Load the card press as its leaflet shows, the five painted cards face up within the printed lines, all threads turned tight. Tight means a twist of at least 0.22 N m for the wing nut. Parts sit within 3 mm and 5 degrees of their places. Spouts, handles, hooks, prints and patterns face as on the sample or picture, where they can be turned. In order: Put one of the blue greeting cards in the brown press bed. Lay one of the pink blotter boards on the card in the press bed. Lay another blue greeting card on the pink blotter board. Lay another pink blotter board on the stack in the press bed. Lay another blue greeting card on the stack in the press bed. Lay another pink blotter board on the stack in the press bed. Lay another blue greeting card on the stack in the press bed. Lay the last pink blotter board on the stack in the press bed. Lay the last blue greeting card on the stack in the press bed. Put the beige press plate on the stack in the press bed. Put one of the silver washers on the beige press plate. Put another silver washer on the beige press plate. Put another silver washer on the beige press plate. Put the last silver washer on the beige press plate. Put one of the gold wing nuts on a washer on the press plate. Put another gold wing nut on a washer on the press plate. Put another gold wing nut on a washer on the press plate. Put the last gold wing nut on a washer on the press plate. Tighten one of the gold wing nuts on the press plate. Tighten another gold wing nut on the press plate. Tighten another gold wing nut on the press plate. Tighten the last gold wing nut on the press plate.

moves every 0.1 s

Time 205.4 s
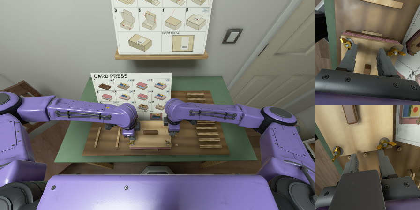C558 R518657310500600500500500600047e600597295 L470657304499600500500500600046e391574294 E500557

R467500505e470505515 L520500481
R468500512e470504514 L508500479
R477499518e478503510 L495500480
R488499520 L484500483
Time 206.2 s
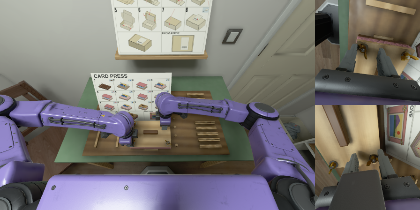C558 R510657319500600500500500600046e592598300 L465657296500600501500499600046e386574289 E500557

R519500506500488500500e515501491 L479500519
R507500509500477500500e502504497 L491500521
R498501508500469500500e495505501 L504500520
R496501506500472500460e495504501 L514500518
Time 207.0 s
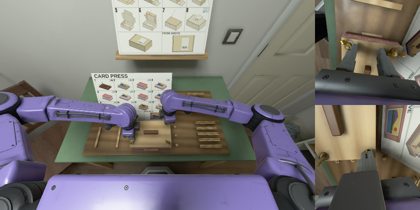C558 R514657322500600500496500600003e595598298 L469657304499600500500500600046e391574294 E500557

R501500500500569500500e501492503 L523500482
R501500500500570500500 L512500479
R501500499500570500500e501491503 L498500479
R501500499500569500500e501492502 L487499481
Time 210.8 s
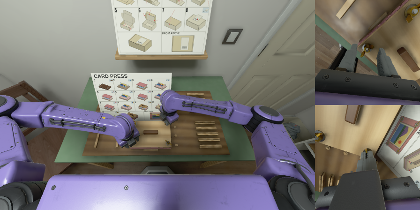C558 R514657322500600500454500589003e595599298 L467657293500600500573500569046e388575290 E500557

R500500500500553500500e500495502 L500500500500422500500e501499501
R500500500500550500500 L500500500500422500500
R500500500500549500500e500495502 L500500500500422500500e502498502
R499500500500548500500 L500500500500422500500
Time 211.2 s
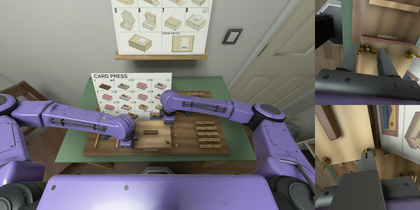C558 R514657322500600500510500599003e595597298 L467657293500600501492499600046e388574291 E500557

R499500500500548500500e500496502 L500500500500422500500e502498502
R499500500500548500500 L500500500500421500500
R499500500500548500500e500496502 L500500500500421500500e501498501
R499500500500548500500 L500500500500421500500
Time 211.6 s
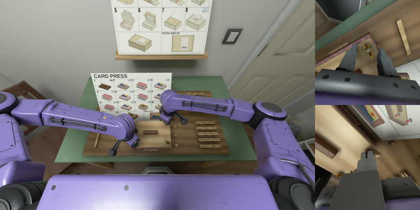C558 R514657322500600500561500580003e594595299 L467657293499600500417499555046e389573292 E500557

R500500500500548500500e501495501 L499500499500426500460e500498500
R500500500500548500500 L499500499500448500460
R500500500500548500500e501495501 L500500499500475500462
R499500500500547501500 L500500500500506500500
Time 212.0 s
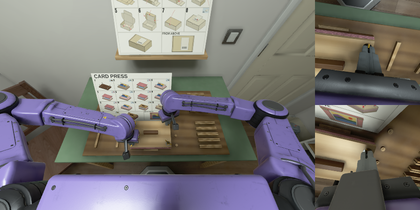C558 R514657322500600500593500538004e595593300 L467657293499600500400499504003e389572292 E500557

R499500500500545501500e501496501 L501500500499527499500
R500500500500492500500e500501500 L500500500500498500500
hold
hold
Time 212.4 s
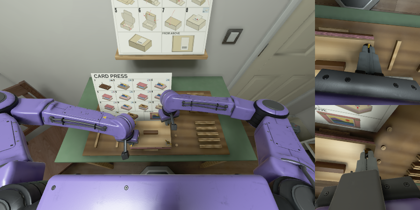C558 R514657322500600500593500538004e595593300 L467657293499600500400499506003e389572292 E500557

hold
R500500500
R500500500500503500531 L500500500500504500500
L501500499500518499500
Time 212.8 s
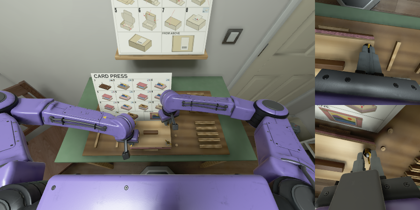C558 R514657321500600500592500540032e595593300 L467657293499600500400499506003e389572292 E500557

L501500499500533499500e497502499
L501500498500544499500
L501500498500548499500e498505497
L501500498500549500500
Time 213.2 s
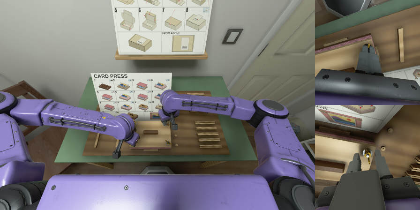C558 R514657321500600500592500539034e595593300 L467657293500600500414500551003e389572291 E500557

R501498499 L501500498500549500500e497505498
R501495499 L501500498500549500500
R502490499500499500500 L501500498500550500500
R505485499500496500500 L501500498500550500500e498502499
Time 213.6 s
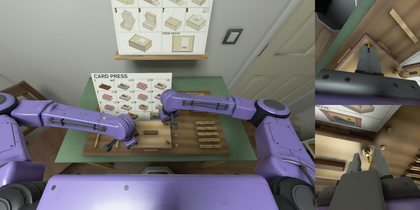C558 R515655321500600500592500539034e595592300 L467657293500600500454500589003e389573291 E500557

R512481498500490500500 L501500498500550500500
R523482496500482500500 L501500498500550500500
R534486494500474500500e530495482 L501500498499550500500e499503498
R542491493500468500500e537499474 L501500498499549500500
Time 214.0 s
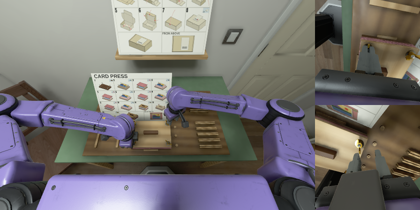C558 R522650320500600500582500558034e601589297 L467657293500600500509500600003e389574291 E500557

R546495493500465500500e538502469 L501500498499549500500
R548497493500463500500 L501500498500549500500
R549498493500462499500 L501500498500550500500
R549498493500462499500 L501499498500550500500e499503499
